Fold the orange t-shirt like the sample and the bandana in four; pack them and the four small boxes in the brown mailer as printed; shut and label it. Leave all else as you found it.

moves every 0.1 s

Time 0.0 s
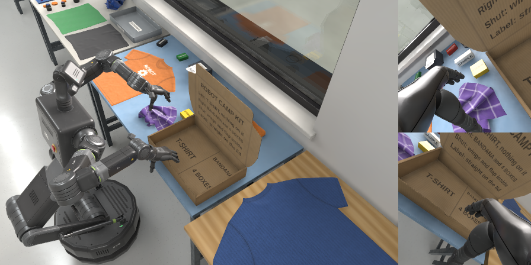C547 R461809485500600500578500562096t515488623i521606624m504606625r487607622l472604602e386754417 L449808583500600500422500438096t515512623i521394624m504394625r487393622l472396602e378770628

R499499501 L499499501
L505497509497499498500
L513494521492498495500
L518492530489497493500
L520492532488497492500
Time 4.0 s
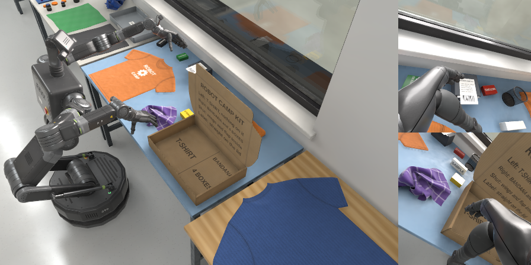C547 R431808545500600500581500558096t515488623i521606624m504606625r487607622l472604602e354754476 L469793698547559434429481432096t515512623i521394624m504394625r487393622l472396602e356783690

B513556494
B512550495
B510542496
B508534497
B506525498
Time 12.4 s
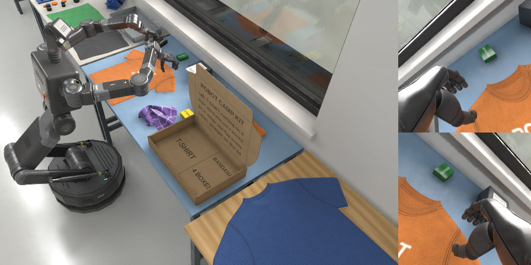C547 R453832694500600500582500557055t515511624i521580625m504582625r488580622l473582609e422789601 L423822745501600498418500443051t515487624i521422625m504420625r488421622l472419609e324789739

R500509503t500504500i500495500m500495500r500496500 L484528509t500496500m500505500
R500508503t500504500i500496500m500495500r500496500l500496500 L487527507t500496500i500503500m500504500r500503500l500503500
R500505502t500504500m500495500l500498500 L490523505t500498500i500501500m500501500
R500504500t500504500 L493517504t500490498i500506499m500502499r500501500
Rt500507499i500496499 L496508501t500499500i500501500m500501500
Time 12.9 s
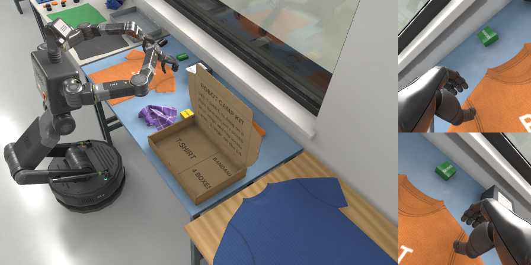C547 R453836696500600500582500557042t515517624i521575625m504575625r488575622l473577609e422791602 L416836749500600500418500443040t515481624i521427625m504425625r488425622l472423609e317796742

R500500499t500501500i500499500 Lt500493499i500504500m500503500
Rt499500500i500501500 Lt500503501i500497501m500500501
Rt500499501
hold
hold
L499498499
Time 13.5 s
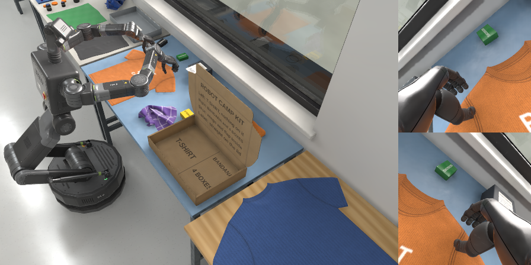C547 R453836696500600500582500557039t515520625i521575625m504574625r488575622l473577609e422792602 L416836749500600500418500443039t515480624i521426626m504426626r488425622l472423609e317796742

L499497499
L499497499
hold
hold
R499510499 L500511499e501502499
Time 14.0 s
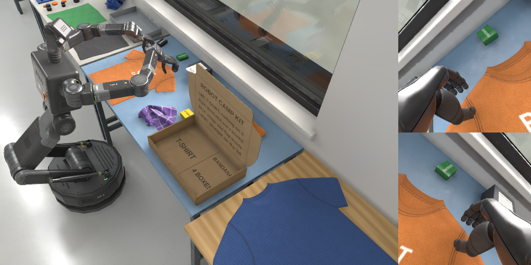C547 R453837696500600500582500557039t515520625i521575625m504574625r488575622l473577609e422792602 L416836749500600500418500443039t515480624i521426626m504426626r488425622l472423609e317796742

R499521498 L500523499
R500519498500499500500 L499521499
R500509499 L499510499501501500500
R500504499 L499504499
R499504499 L499504499500500500500
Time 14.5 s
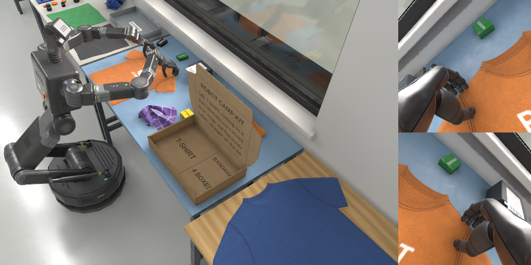C547 R453844695500600500582500558039t515520625i521575625m504574625r488575622l473577609e422796602 L416844749500600500418500443039t515480624i521426626m504426626r488425622l472423609e316799742

hold
R499502499
Rt500499499
Lt500501500
Rt500501500i500498500m500498500r500498500l500498500 Lt500499500i500502500m500501500r500503500l500502500
Rt500504500i500499500m500499500r500495500l500494500 Lt500494499i500504499m500502499r500507500l500507500
Rt501512498i500495499m500497499 Lt501490498i500506499m500503499
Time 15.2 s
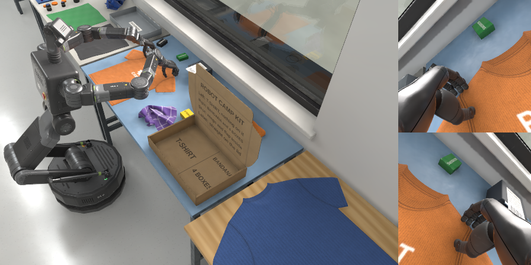C547 R453844695500600500582500558038t515520624i521574625m504573625r488573622l473575609e422796602 L416844749500600500418500443037t515479624i521427625m504427625r488428622l472426609e317799742

Rt501519496i500491499m500496499r500496500 Lt501489498i500505499m500503499
Rt502520495i500490498m500494499l500498500 Lt501491498i500505499m500503499r500502500l500502500
Rt501515496i500491498m500494499r500497500l500497500 Lt501489498i500506499m500504500r500502500l500502500
Rt500505500i500496500m500496500r500496500l500496500 Lt500493499r500502500l500502500
Rt499496502i500500501r500495500l500496500 Lt500498500r500502500l500503500
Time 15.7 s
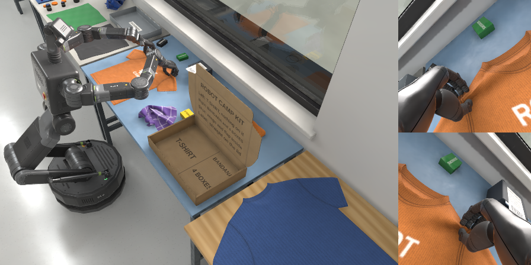C547 R453845695500600500582500558006t517542620i521563623m504565624r488567622l472569609e422796602 L416845749500600500418500443015t516464622i521435624m504432624r488434622l472431609e317799742

Rt499493503r500496500l500496500 Lt499502501m500501500r500503500l500504500
Rt499494502l500498500 Lt499503501i500500501l500502500
Rt499493502i500503501m500502501r500501500l500501500 Lt499505502i500498501m500500501r500499500l500499500
Rt499490502i500504501m500503501r500505500l500505500 Lt499508502i500496501m500499501r500496500l500495500
Rt500490502i500505501r500505500l500505500 Lt499508502r500495500
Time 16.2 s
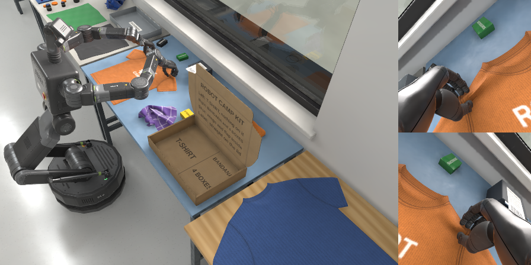C547 R453845695500600500582500558017t515533623i521565625m504566625r488565622l472567609e422796602 L416845749500600500418500443019t515468623i521435625m504433625r488434622l472432609e316799742

Rt500490502m500503501 Lt500508501i500496501m500498500
Rt500492502i500503501 Lt500507501m499498500
Rt500500501i500501500m499500500r500496500l500496500 Lt500502500i500501500m500501500r500502500l500501500
Rt500506499i500497500m500498500r500495500l500495500 Lt500497500m500501500r500505500l500505500
Rt501511497i500495499m500497499 Lt501490498i500504499m500502499r500505500
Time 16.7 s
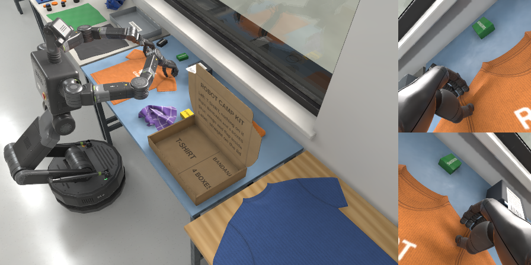C547 R453844695500600500582500558024t515529624i521568625m504568625r488565622l472567609e422796602 L416844749500600500418500443026t515473624i521433625m504432625r488433622l472431609e317799742

Rt501509498i500495499r500497500l500497500 Lt501484496i500507498m500503499
Rt501511497i500494498m500497499 Lt502478493i500511497m500505498
Rt501510497i500494498m500497499 Lt502481493i500510497m500506499r500501500
Rt501516494i500491498m500495499r500499500l500499500 Lt502482492i500511497m500506499r500502500l500502500
Rt501513494i500492498m500495499r500498500l500498500 Lt501487494m500505499r500503500l500503500
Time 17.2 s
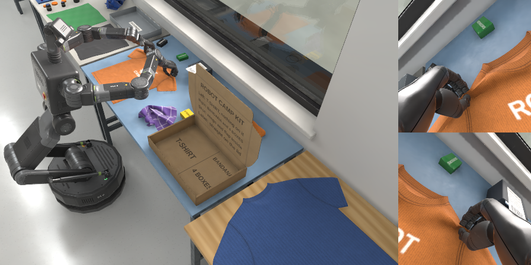C547 R453845695500600500582500558001t517544620i521560623m504562623r488562622l472564609e422796602 L416845749500600500418500443001t517455619i521440624m504438623r488437622l472435609e316799742

Rt502516493i500489497m500494499 Lt501484493i499512496m500506499r500503500l500503500
Rr500497500l500497500 Lt501485493r500503500l501503500
Rt502517492i499487496m500495499 Lt502483492i499515495m500505498r500503500l501503500
Ri499486495m500495498r500497500l501497500 Lm500505498
Rt502518491i499485495m500494499 Lt502482491i499516495m501506498r500502500l500502500
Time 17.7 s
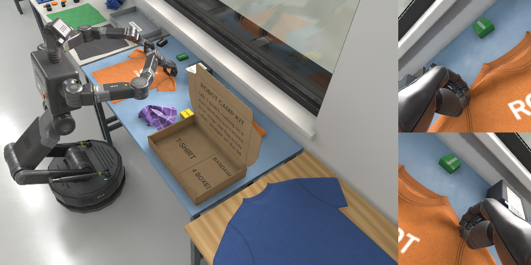C547 R453845695500600500582500558000t517547620i521560624m504558623r488558622l472560609e422796602 L416845749500600500418500443000t517454620i521439625m504441623r488442622l473440609e316799742

Rt502519490i499484494m500494498r500498500l500498500
Rr500498500l500498500 Lt502481490i499517494m501506498r500502500l500502500
Rt502520490i499483494m501494498 Lt502480490m500506498
hold
Rr500499500l500499500 Li500518494r500501500l500501500
Rt502521489i498483493m500493497r500498500l500498500 Lt502479489i500518493m500507497r500501500
Li499519493l500501500
Lr500501500l500501500
Rt503521489 Lr500501500
Lt502478489l500501500
Lr500501500
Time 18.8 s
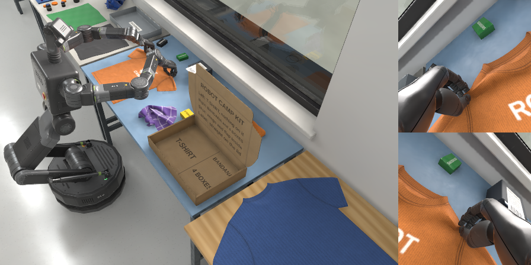C547 R453844695500600500582500558000t516547621i523559625m504557624r488554622l472556609e422796602 L416844749500600500418500443000t517454621i521439626m504443624r488446622l472444609e317799742

Ri497482493 Lm501507497
R499499500 L499499500i499520492
R499493499500500499500e497501502 L499493500e501502496
R500485499t504522488r500499500e493499502 L500485499501500500500t502478488i498520492r500501500e501500492
R499477499t504522488l500499500e489495503 L499477498l500501500e501494489
R498473498m501493497e488491505 L498473498m500507497e502489488
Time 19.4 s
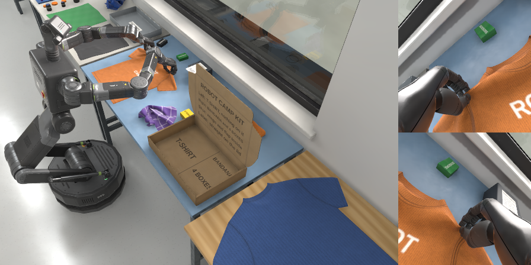C547 R454839695501600500582499557000t515547621i520559625m504557624r488553622l472555609e419795602 L416839749500600501418501443000t517453621i522439626m504444624r488447622l472445609e316798740

R498472499e488489505 L499472499e503487488
R500476500e489488506 L500476500e503487488
R501481500e489487505 L500481499500500500500e502486489
R500481500e490485504 L500481500e501484490
R499479499e490485503 L500479499e502484490
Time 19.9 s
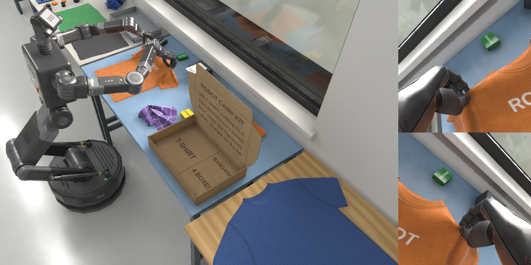C547 R453826695501600500582499558000t515547621i520559625m505557624r488553622l472555609e414788604 L416826749500600501418501443000t517453621i522439626m504445624r488447622l472445609e317790734

R499480499e490485504 L499480499e502484490
R499480499e490484504 L499480499e502484491
R499481499e491484504 L499481499e502484491
R499481499e491484504 L499481500e502484491
R500481499e491483505 L500480499e503483491
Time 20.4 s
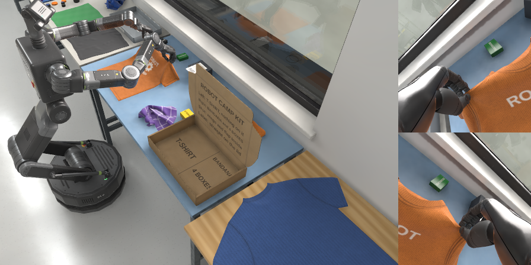C547 R453816695501600500582499558000t515547621i520559625m505557624r488553622l472555609e409779606 L416816749500600501418501443000t517453621i522439626m504445624r488447622l472445609e318782730

R500479499e491483505 L500479499e503482491
R499480499e491484505 L499480499e503483491
R499480499e491483506 L499480499e503483491
R499480499e491483506 L499480499e504483490
R499482499e491484506 L499483500e504484490
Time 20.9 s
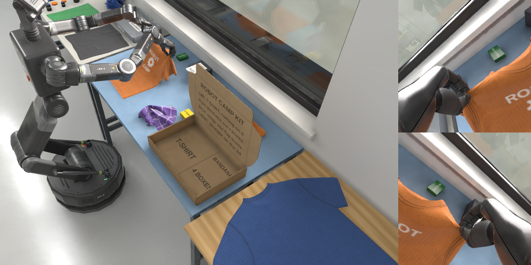C547 R453805696501600500582499558000t515547621i520559625m505557624r488553622l472555609e405770608 L416806749500600501418501443000t517453621i522439626m504445624r488447622l472445609e318772725

R500487499e491488506 L500487499e504488490
R500493499500500500500e493496506 L499493499e504496492
R499499499e495502505 Le504503496
hold
L500497499500500500500
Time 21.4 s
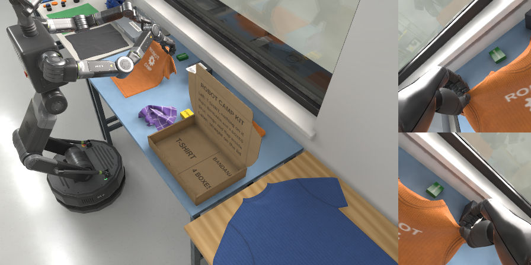C547 R453803696500600500582500558000t515547621i520559625m505557624r488553622l472555609e402768610 L416803749500600501418500443000t517453621i522439626m504445624r488447622l472445609e319771722

hold
hold
Rm500492497
hold
hold
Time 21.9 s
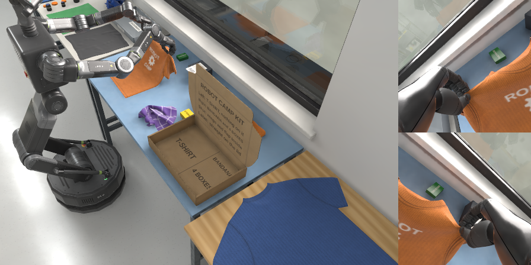C547 R453803696501600500582500558000t515547621i520559625m504556625r488553622l472555609e402768610 L416803749500600500418500443000t517453621i522439626m504445624r488447622l472445609e319770722

Ri500481493
hold
Rt504523488r500499500
Ri497482492l500499500
Rm500492496
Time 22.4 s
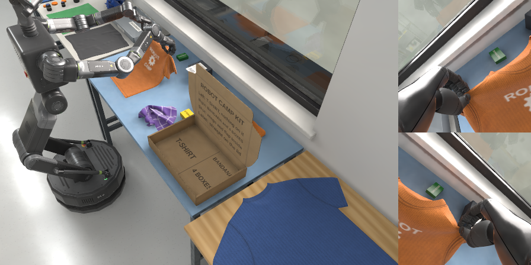C547 R453803696501600500582500558000t516547621i523558626m504556625r488552622l472554609e402768610 L416803749500600500418500443000t517453621i522439626m504445624r488447622l472445609e319770722

Rt503524487
Ri499481492
Rr500499500
hold
Rm501491496
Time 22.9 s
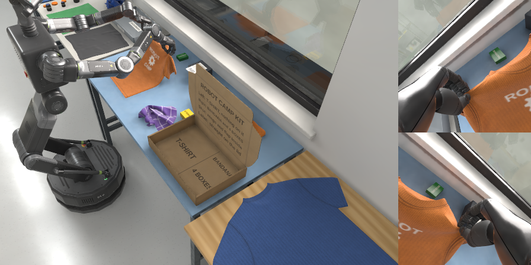C547 R453803696501600500582500558000t515548621i524557625m503556625r488551622l472554609e402768610 L416803749500600500418500443000t517453621i522439626m504445624r488447622l472445609e319770722

hold
hold
Rl500499500
hold
hold
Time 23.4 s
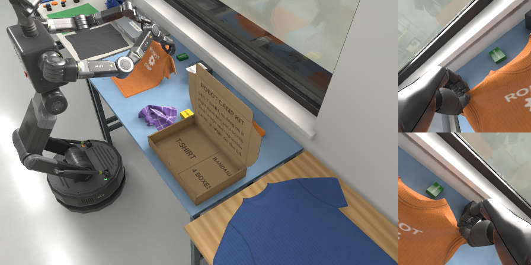C547 R453803696501600500582500558000t515548621i524556625m503556625r488551622l472553609e402768610 L416803749500600500418500443000t517453621i522439626m504445624r488447622l472445609e319770722

hold
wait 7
R500494499501500499500 L500494500500500499500
R502489501501500498500 L502489501501500498500
R504484502502500497500 L503483502503500497500
R505480503503500496500 L504480503503500496500
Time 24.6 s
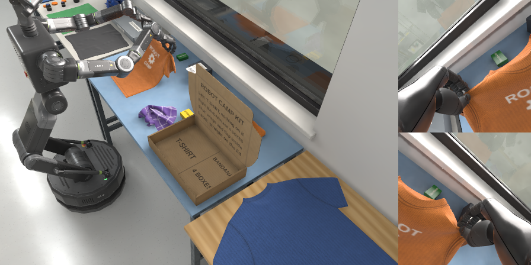C547 R455799696503600502582497558000t515548621i524556625m503556625r488551622l472553609e402767610 L417799750503600502418504443000t517453621i522439626m504445624r488447622l472445609e320769723

R506476503504501495500 L505477504504500494500
R506474503504501494500 L506475504504500494500
R506473503504500494500 L506473504504500494500
R506473503505500494500 L507472503504500494500
R506473503505500493500 L506473503504499494500
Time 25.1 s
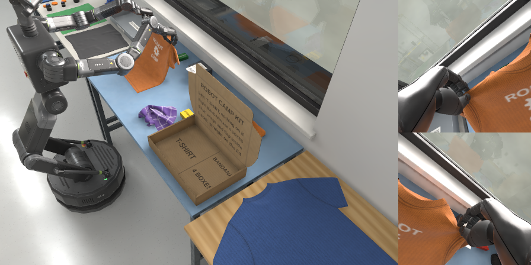C547 R459786699513599509581484556000t515548621i524556625m503556625r488551622l472553609e403763610 L421786753513599509419516444000t517453621i522439626m504445624r488447622l472445609e320766724

R506474503504500494500 L505473503504499494500
R505473503504500494500 L504473503504500494500
R504472503505500494500 L504473503505500493500
R503473502505500494500 L504473502505500493500
R504473501504500494500 L504473501504500494500
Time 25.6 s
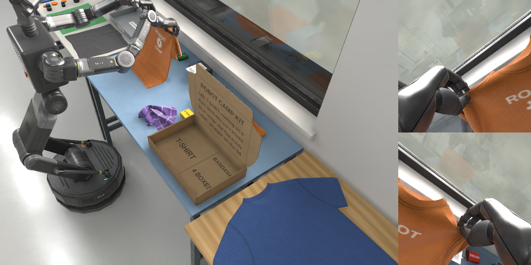C547 R462772702524596517579470554000t515548621i524556625m503556625r488551622l472553609e405759609 L425772755525595517422530445000t517453621i522439626m504445624r488447622l472445609e321762724

R504473502503500494500 L503472502504500495500
R503473502503500495500 L503473502504500495500e502488502
R502473502504500495500 L503473502503500495500
R502473501504500495500e502488500 L502473501503500495500
R503473501503500495500 L503472501503500495500
